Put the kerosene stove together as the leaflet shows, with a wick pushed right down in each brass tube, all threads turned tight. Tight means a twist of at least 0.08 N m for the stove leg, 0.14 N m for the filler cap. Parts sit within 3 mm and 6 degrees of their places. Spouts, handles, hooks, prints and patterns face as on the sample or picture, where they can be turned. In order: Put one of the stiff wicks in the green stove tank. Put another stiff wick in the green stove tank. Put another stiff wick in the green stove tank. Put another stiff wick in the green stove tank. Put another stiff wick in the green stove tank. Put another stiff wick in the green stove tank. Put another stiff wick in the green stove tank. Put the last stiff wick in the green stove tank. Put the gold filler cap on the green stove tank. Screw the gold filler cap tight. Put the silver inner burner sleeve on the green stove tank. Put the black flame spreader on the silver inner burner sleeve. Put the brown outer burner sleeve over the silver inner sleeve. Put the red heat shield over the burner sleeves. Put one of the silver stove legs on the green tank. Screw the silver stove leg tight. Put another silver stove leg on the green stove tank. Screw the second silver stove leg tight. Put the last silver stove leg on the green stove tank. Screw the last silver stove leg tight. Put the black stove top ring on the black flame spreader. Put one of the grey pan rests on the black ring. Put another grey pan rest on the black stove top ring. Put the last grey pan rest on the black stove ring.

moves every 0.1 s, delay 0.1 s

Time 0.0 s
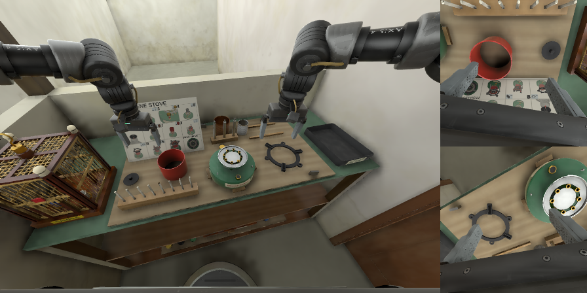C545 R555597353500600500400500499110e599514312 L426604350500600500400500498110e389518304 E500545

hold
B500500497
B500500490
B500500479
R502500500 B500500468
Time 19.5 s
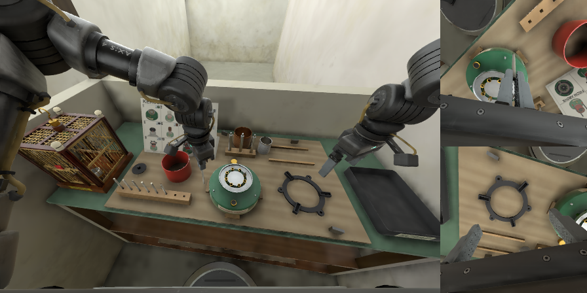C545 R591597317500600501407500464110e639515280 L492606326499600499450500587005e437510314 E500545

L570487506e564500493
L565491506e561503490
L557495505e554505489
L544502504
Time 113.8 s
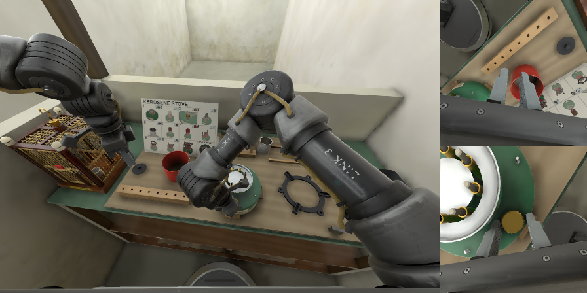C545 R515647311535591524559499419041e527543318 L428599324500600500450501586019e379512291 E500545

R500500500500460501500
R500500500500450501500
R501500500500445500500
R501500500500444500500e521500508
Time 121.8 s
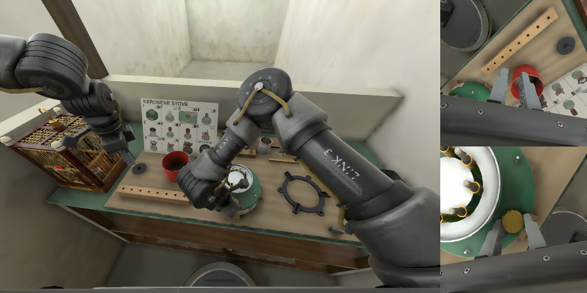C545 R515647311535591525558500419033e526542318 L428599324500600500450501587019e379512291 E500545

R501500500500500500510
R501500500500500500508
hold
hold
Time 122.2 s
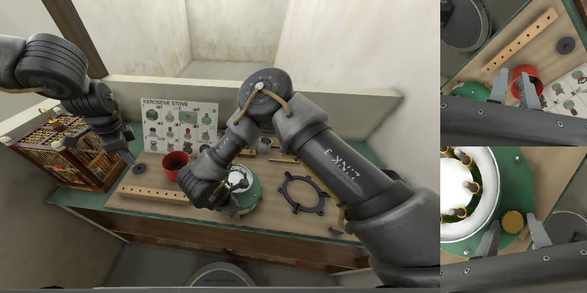C545 R515647311535591525558500419041e526542318 L428599324500600500450501586019e379512291 E500545

hold
hold
R500499499500498500500
R500499499500490500500
R500500500500480500500
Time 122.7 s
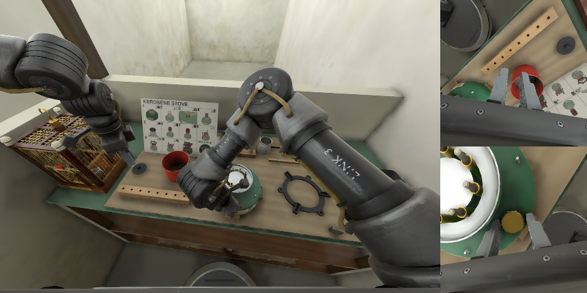C545 R515647311534591526562500421041e526542317 L428599324500600500450501586019e379512291 E500545

R500500500500467500500
R500500500500459500500
R500500500500461500500
R500500500500469500460
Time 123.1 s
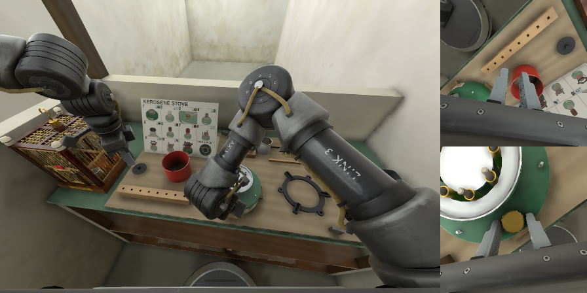C545 R515647311518591538591499457041e526541318 L428599324500600500450501587019e379512291 E500545

R500500500500480500500
hold
R500500500500507500500
R500500500500520500500e494497497
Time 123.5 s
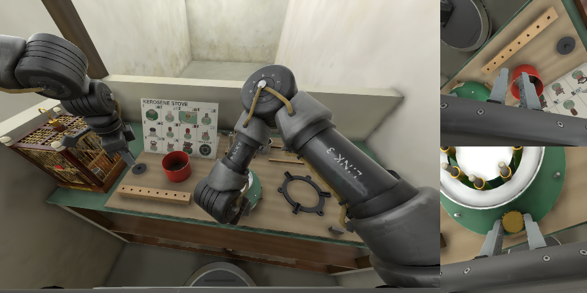C545 R515647311513591541596499472033e527541318 L428599324500600500450501586019e379512291 E500545

R500500500500535501500
R500500499500543501500
R500500499500542500500
R500500500500533500500
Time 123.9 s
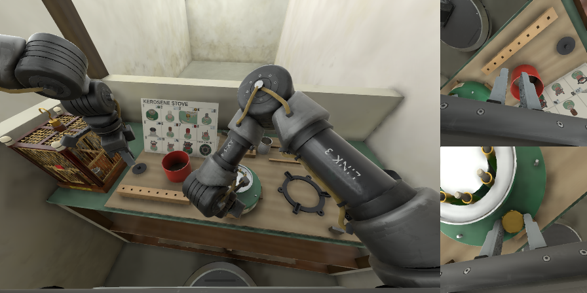C545 R515647311532591528568499426034e526541317 L428599324500600500450501586019e379512291 E500545

R501500500500520500500
hold
hold
hold
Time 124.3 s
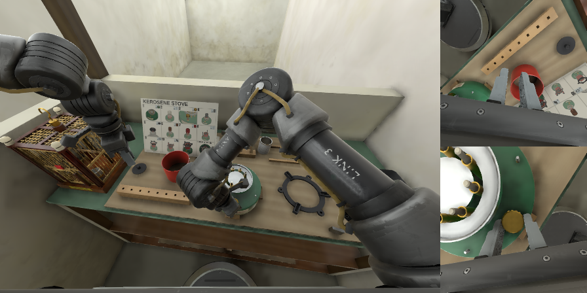C545 R515647311535591524558499419033e526542318 L428599324500600500450501587019e379512291 E500545

R501500500500500500510
R501500500500500500509
hold
hold
hold
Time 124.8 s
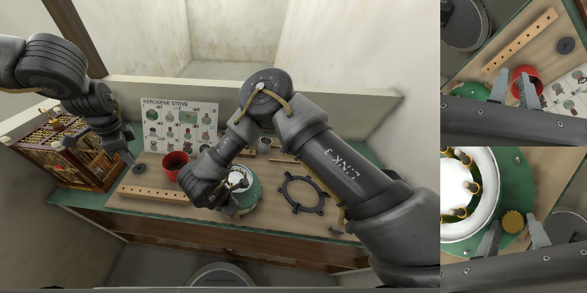C545 R515647311535591524558499419042e526542318 L428599324500600500450501586019e379512291 E500545

hold
R499499499500497500500
R499497497500490500500
R499491493500482501500
R499482488500476500500e493480492
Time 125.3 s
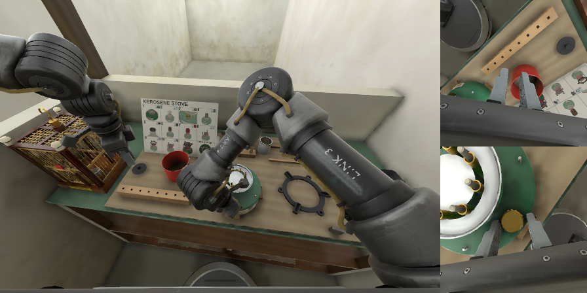C546 R515645309530591529570500429042e526541317 L428599324500600500450501586019e379512291 E500545

R499472488500477500500e495470490
R500462491500484500500
R504461503500493501500
R511467517499499501500
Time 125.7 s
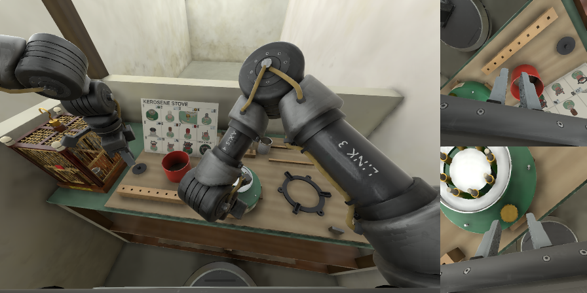C545 R515632308524591535582500443042e527528315 L428599324500600500450501586019e379512291 E500545

R519477533498502502540e547472508
R526484547497504503500e562479513
R532488558496505504500e573487514
R536491562496505505500e575496512
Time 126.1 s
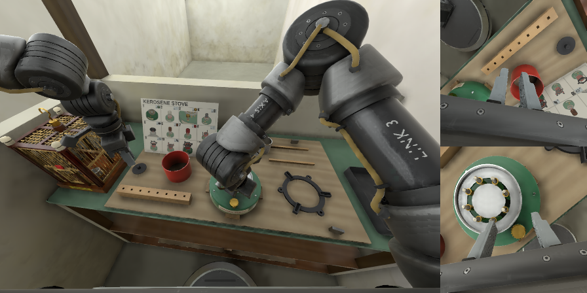C545 R525626326522593529579501439079e548520319 L428599324500600500450501586019e379512291 E500545

R537492563496505505500e569499507
R536492563496505504500e558502503
R535492564496506504500e548505501
R535493563496505504500e538506500
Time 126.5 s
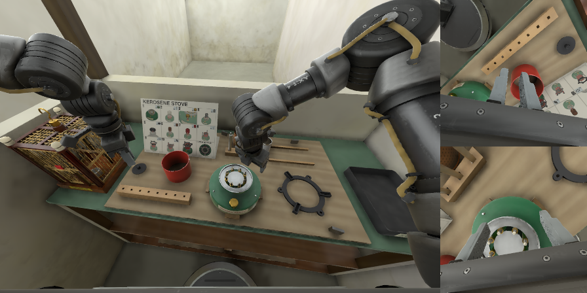C545 R537623347518596523575501434082e572520321 L428599324500600500450500586019e379512291 E500545

R535493563496505504500
R534493563496505504500e520517504
R531494557497505503500e510520506
R528495549497504503500
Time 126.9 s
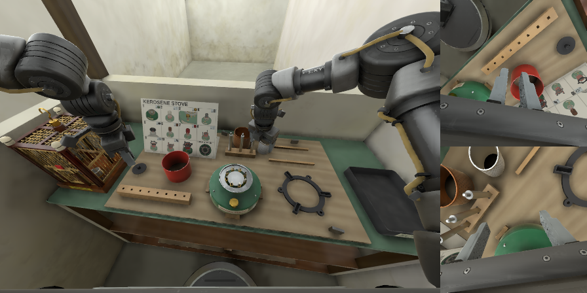C546 R551620374514598515570501428082e580526322 L428599324500600500450500586019e379512291 E500545

R522497540498503502500
R516499532499502502500e492517507
R512505524499502501500e491520507
R509513518499502501500
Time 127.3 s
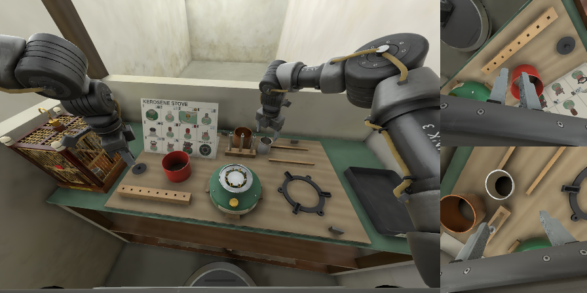C545 R557620385512598513568501427082e578532325 L428599324500600500450500586019e379512291 E500545

R510524519499502500500
R512533522499502501500
R513537524498502501500e474547510
R513535522498502501500
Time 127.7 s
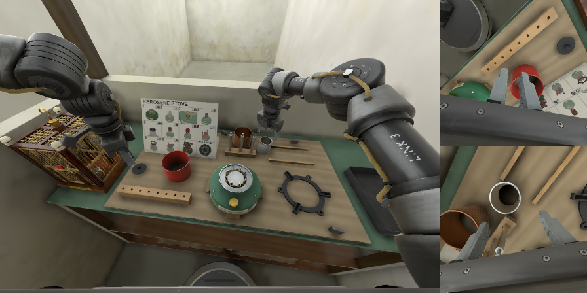C545 R562631393511599510566500425082e570545328 L428599324500600500450500586019e379512291 E500545

R509528517
R506518511500501500500
R503509506
hold
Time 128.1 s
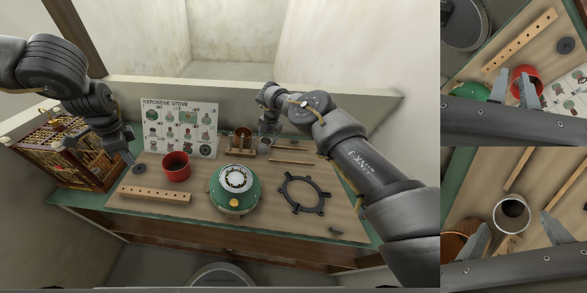C546 R564639398511599508565499424082e561559328 L428599324500600500450501587019e379512291 E500545

R500500502
hold
hold
hold
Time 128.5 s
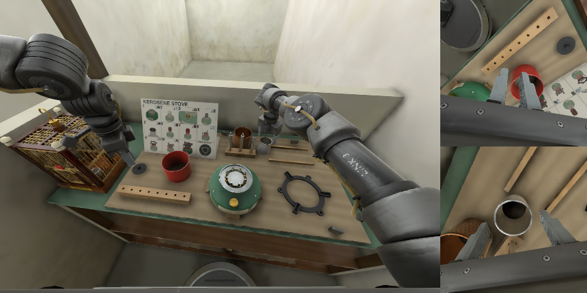C546 R564639398511599509565500424082e560559328 L428599324500600500450501586019e379512291 E500545

R500505500
R500512500
R500519500
R499522500
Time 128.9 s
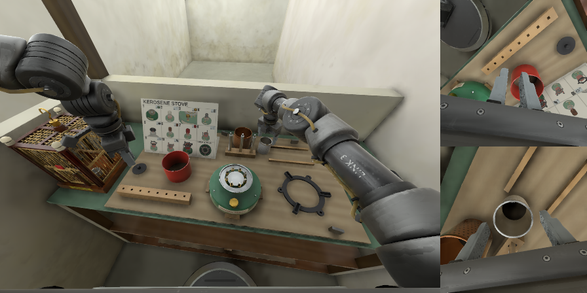C545 R564643398511599509565500424082e559563328 L428599324500600500450501586019e379512291 E500545

R499519500
R499514500501500501492
R500507500
hold
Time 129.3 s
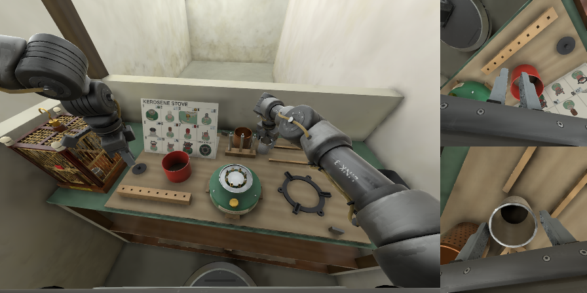C545 R564649398510599509565501424076e559567328 L428599324500600500450501586019e379512291 E500545

R500501500500500500492
R500500500
R500500500500500500492
hold
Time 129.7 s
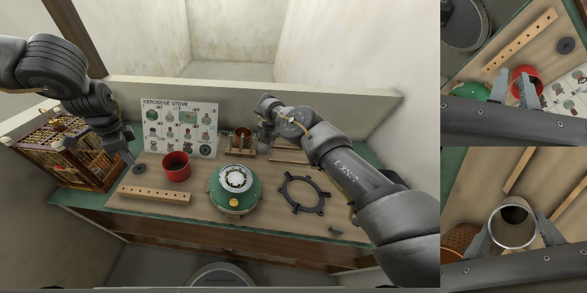C545 R564649398510599509565501424066e559567328 L428599324500600500450501586019e379512291 E500545

hold
R500498500
R500492500500500500492
R499484500
R498469498
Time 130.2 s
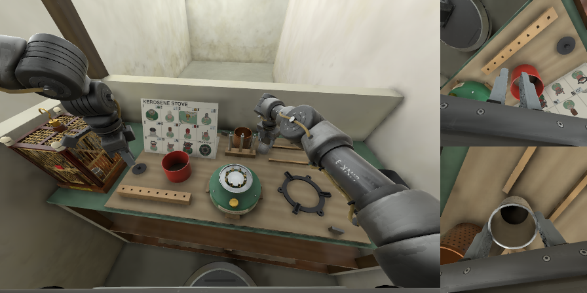C546 R564647398510599509565501424066e559565328 L428599324500600500450501586019e379512291 E500545

R496455494
R493439490
R490430485
R488428482
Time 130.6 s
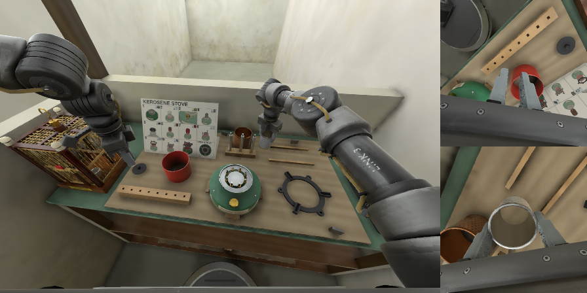C546 R562630396510599510565501424066e566546328 L428599324500600499450501587019e379512291 E500545

R486433479
R481449474e512453488
R476465468e514456486
R469484457e516463486
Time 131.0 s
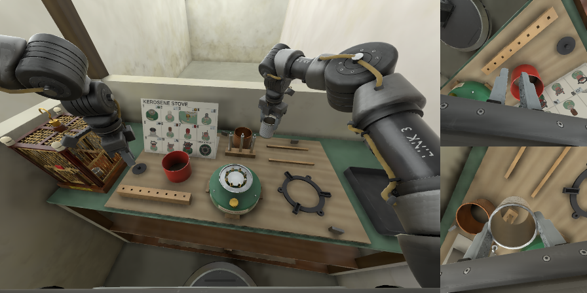C545 R556607388510599510565501424066e572527324 L428599324500600499450501586019e379512291 E500545

R463496448499500500500e516474489
R458504441e509479490
R455507439e500484493
R454509438e493490496
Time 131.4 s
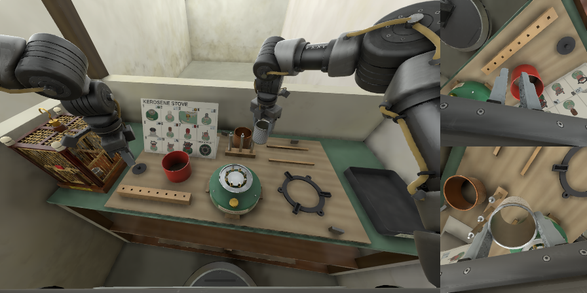C545 R540605365511599510565501424066e576518319 L428599324500600499450501586019e379512291 E500545

R453509438e487495499
R457508441e479492498
R462508447e474489496
R469512457e475495498
